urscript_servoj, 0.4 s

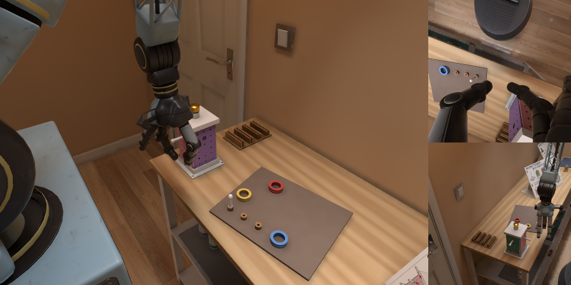R joints -15 38 28 132 -55 31 -16, 431 257 1002, 2 -15 -99, -28 95 -15, 30, tips 0 -27 176, 30 125 157, 0 26 178, -30 124 158. Torso joints 684. Base. Camera 158 -308 1474, 46 68 -57, 81 -58 -3
servoj([-0.2561, 0.6651, 0.4931, 2.2962, -0.9686, 0.5336, -0.2738])
rq_move(205)
set_thumb([0.000, -0.027, 0.176])
set_index([0.030, 0.125, 0.157])
set_middle([0.000, 0.026, 0.178])
set_ring([-0.030, 0.124, 0.158])
set_torso([0.684])
set_base([0.000, 0.000, 0.0000])

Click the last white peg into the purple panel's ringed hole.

servoj([-0.0323, 0.7924, 0.5376, 2.1439, -0.5921, 0.7547, -0.8836])
set_thumb([0.000, -0.028, 0.176])
set_ring([-0.030, 0.125, 0.157])
set_base([0.000, 0.000, -0.0001])
